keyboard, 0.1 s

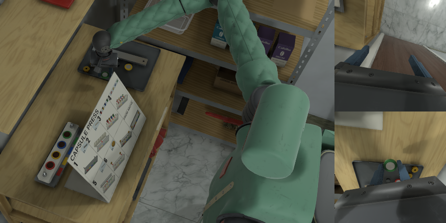R -127 1518 1156, 0 100 0, -100 0 0, 36. L -487 1426 486, 0 100 0, -27 0 -96, 110. Base. Camera 1635, 8 84 54, 100 -10 0

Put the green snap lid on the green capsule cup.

R> a12 s18 q1 x2
